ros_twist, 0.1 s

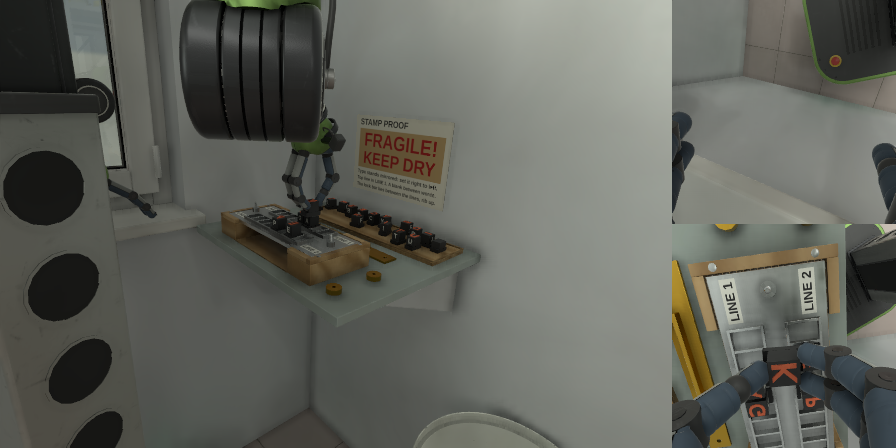R 313 -152 126, -4 2 -100, -89 45 5, 19, tips 0 -19 145, 12 18 147, -12 18 147. L 153 193 52, 32 -11 -94, -88 32 -34, 126, tips 0 75 145, 12 -74 147, -12 -74 147. Base. Camera -312 -472 309, 87 37 -31, 41 -91 4

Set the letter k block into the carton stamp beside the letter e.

right_twist: {linear: {x: -0.045, y: 0.006, z: -0.026}, angular: {x: -0.02, y: 0.01, z: 0.05}}
right_gripper: {position: 0.005}
right_thumb: {thumb_x: 0.000, thumb_y: 0.000, thumb_z: 0.000}
right_index: {index_x: 0.000, index_y: 0.000, index_z: 0.000}
right_middle: {middle_x: 0.000, middle_y: 0.000, middle_z: 0.000}
left_twist: {linear: {x: 0.000, y: 0.000, z: 0.000}, angular: {x: 0.00, y: 0.00, z: 0.00}}
left_gripper: {position: 0.126}
left_thumb: {thumb_x: 0.000, thumb_y: 0.000, thumb_z: 0.000}
left_index: {index_x: 0.000, index_y: 0.000, index_z: 0.000}
left_middle: {middle_x: 0.000, middle_y: 0.000, middle_z: 0.000}
cmd_vel: {linear: {x: 0.000, y: 0.000}, angular: {z: 0.00}}
